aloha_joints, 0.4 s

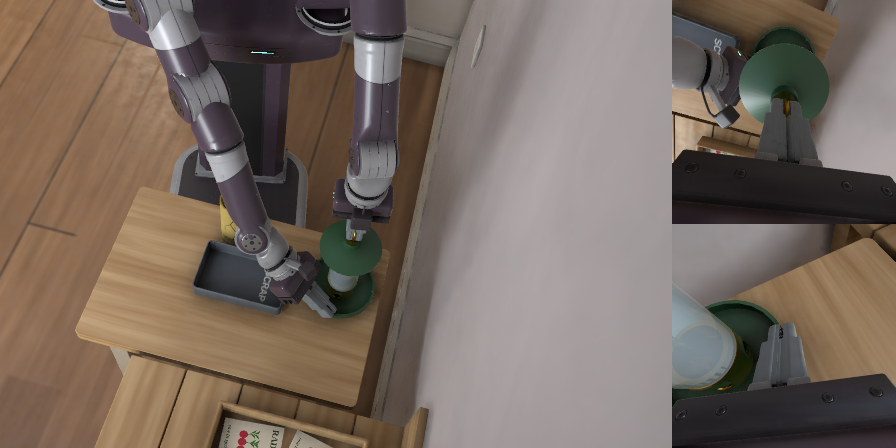R joints -36 91 27 27 121 24 39, 522 236 27, 36 68 -63, 88 -47 0, 2. L joints 10 29 27 92 0 32 -12, 460 263 242, 1 0 -100, 3 100 0, 5. Torso joints 775. Base. Camera 1085 134 1338, -50 7 -86, -4 99 11
[0.181, 0.504, 0.476, 1.598, -0.004, 0.550, -0.211, 0.06, -0.621, 1.582, 0.478, 0.468, 2.107, 0.412, 0.685, 0.02, 0.775, 0.000, 0.000, 0.000]

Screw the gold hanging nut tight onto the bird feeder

[0.182, 0.506, 0.475, 1.595, -0.003, 0.554, -0.458, 0.00, -0.622, 1.583, 0.476, 0.469, 2.106, 0.410, 0.686, 0.00, 0.775, 0.000, 0.000, 0.000]
